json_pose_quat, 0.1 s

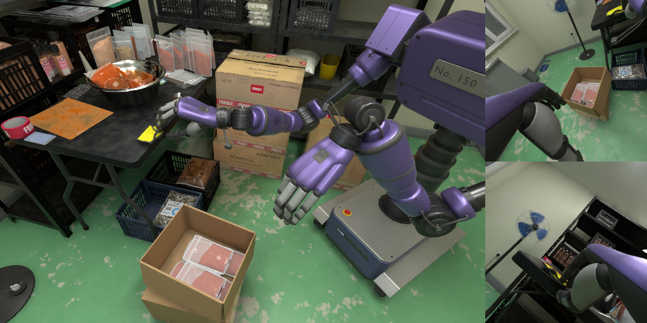R 1038 -636 745, 62 -47 -63, 54 -33 77, 21, tips 27 59 217, 37 107 219, 7 107 219, -22 104 213, -48 107 191. L 737 -79 726, -12 0 -99, -99 0 12, 168, tips 26 19 216, 37 -182 218, 7 -183 219, -22 -184 213, -49 -181 180. Camera 1219 294 1402, -39 -63 -68, -86 50 3
{"right": {"position": [1.038, -0.636, 0.745], "rotation": [0.390, 0.795, 0.428, 0.179], "gripper": 0.021, "thumb": [0.027, 0.059, 0.217], "index": [0.037, 0.107, 0.219], "middle": [0.007, 0.107, 0.219], "ring": [-0.022, 0.104, 0.213], "little": [-0.048, 0.107, 0.191]}, "left": {"position": [0.737, -0.079, 0.726], "rotation": [0.042, 0.706, -0.706, -0.041], "gripper": 0.168, "thumb": [0.026, 0.019, 0.216], "index": [0.037, -0.182, 0.218], "middle": [0.007, -0.183, 0.219], "ring": [-0.022, -0.184, 0.213], "little": [-0.049, -0.181, 0.180]}}

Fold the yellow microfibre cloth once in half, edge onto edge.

{"right": {"position": [1.038, -0.636, 0.743], "rotation": [0.409, 0.787, 0.423, 0.188], "gripper": 0.018, "thumb": [0.026, 0.060, 0.217], "index": [0.037, 0.104, 0.219], "middle": [0.007, 0.105, 0.219], "ring": [-0.022, 0.101, 0.213], "little": [-0.048, 0.104, 0.191]}}
